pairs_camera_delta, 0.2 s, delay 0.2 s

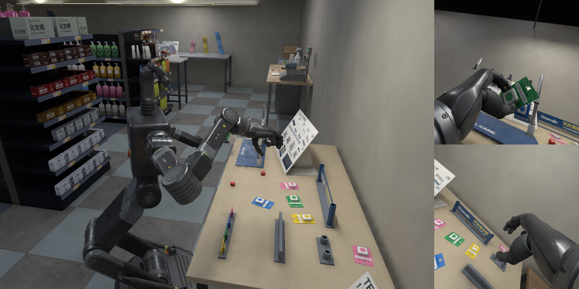R 205 18 1153, 41 81 42, 90 -43 -5, 53, tips 15 13 125, 24 81 126, 7 81 125, -10 40 66, -21 39 59. L 85 -43 1866, 76 24 -60, -44 88 -20, 35, tips 15 -20 124, 24 -70 126, 6 -70 125, -10 -43 56, -22 -42 51. Base. Camera 827, 1 -92 -40

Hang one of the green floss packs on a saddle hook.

R: position x=+0 y=+0 z=+0 thumb thumb_x=+0 thumb_y=+0 thumb_z=+0 index index_x=+0 index_y=+0 index_z=+0 little little_x=+0 little_y=+0 little_z=-1 | L: position x=+19 y=-29 z=+76 rotation rx=-22.6 ry=-20.2 rz=+4.3 grip=-15 thumb thumb_x=+1 thumb_y=-12 thumb_z=-3 index index_x=-1 index_y=+8 index_z=-1 middle middle_x=+0 middle_y=+5 middle_z=-1 ring ring_x=+0 ring_y=+0 ring_z=+0 little little_x=+1 little_y=+1 little_z=+1 | base forward=+0 left=+0 turn_left=+0.0
